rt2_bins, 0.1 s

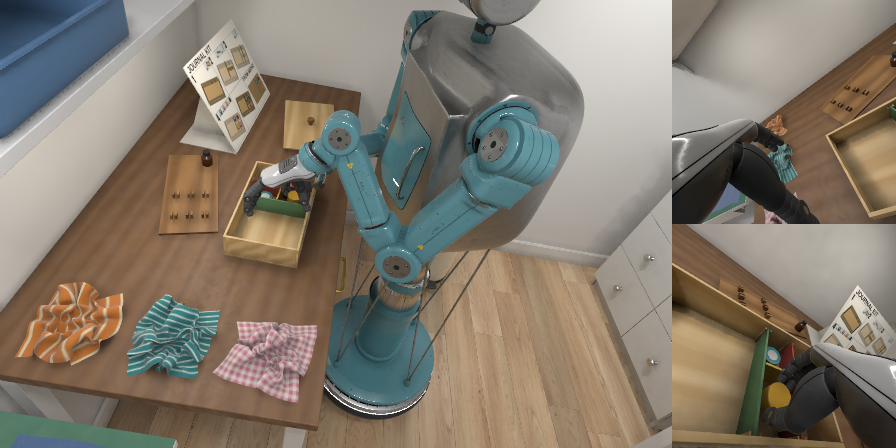R 334 -152 62, 2 -2 -100, 76 -66 3, 35, tips 16 21 124, 22 71 126, 4 72 126. L 401 92 244, -1 0 -100, -100 0 1, 96, tips 15 12 123, 21 -106 124, 4 -106 125. Base. Camera 465 742 853, -20 -69 -70, -98 15 14

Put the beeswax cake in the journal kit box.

0 128 128 127 128 128 128 202 128 128 128 128 128 128 128 128 128 128 128 128 128 128 128 0 128 128 128 128 128 128 128 128 128 128 128 128
